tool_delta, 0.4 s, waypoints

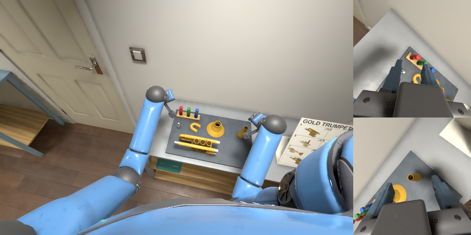R 396 690 394, 24 84 48, 64 23 -73, 80. L -48 660 526, 13 82 56, 92 -31 25, 41. Base. Camera 929, 0 84 54, 100 0 0

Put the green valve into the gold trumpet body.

R539541524493507465500 L481581539493500556500 B500500500
